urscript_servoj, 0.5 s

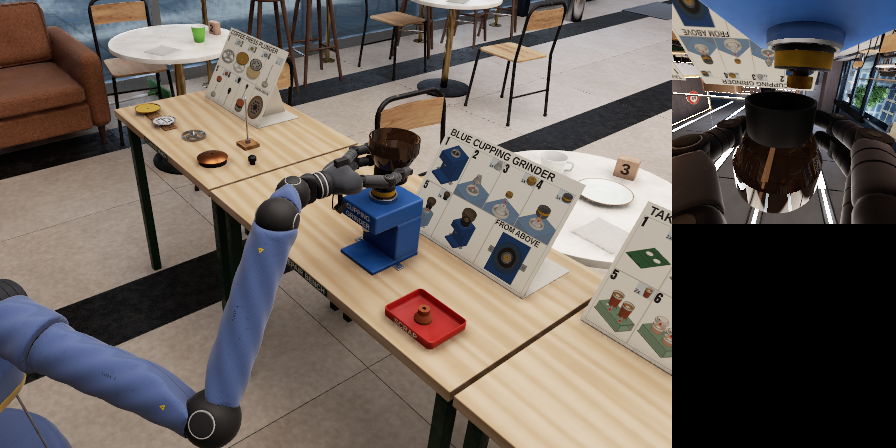R joints -26 76 80 102 -49 -40 -6, 578 -1013 1051, 77 -64 3, 64 77 0, 81, tips 0 -56 177, 15 44 178, -15 53 178. Torso joints 192. Base. Camera -680 -1244 1683, 81 23 -53, 29 -96 2
servoj([-0.4615, 1.3220, 1.3979, 1.7827, -0.8551, -0.7056, -0.0972])
rq_move(119)
set_thumb([0.000, -0.056, 0.177])
set_index([0.015, 0.044, 0.178])
set_middle([-0.015, 0.053, 0.178])
set_torso([0.192])
set_base([0.000, 0.000, 0.0000])

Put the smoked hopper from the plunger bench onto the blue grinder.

servoj([-0.4620, 1.3198, 1.3848, 1.7781, -0.8289, -0.7037, -0.1117])
rq_move(143)
set_thumb([0.000, -0.038, 0.175])
set_index([0.015, 0.033, 0.176])
set_middle([-0.015, 0.032, 0.176])
set_base([0.000, 0.000, 0.0001])
